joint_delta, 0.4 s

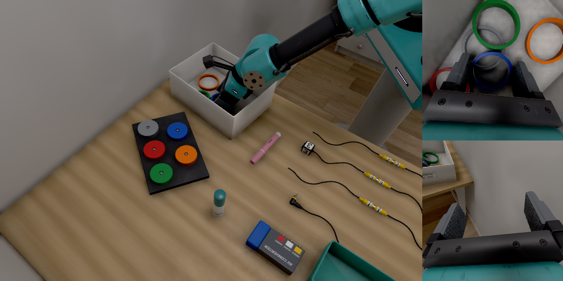R joints -22 20 132 34 -39 113, 555 -139 273, 90 14 -42, 33 -85 42, 94. L joints 7 53 86 140 -13 4, 755 201 31, 50 -10 -86, -34 -94 -9, 66. Camera 860 807 677, -8 -58 -81, -99 10 3

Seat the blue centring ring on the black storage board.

L490463508548473460491
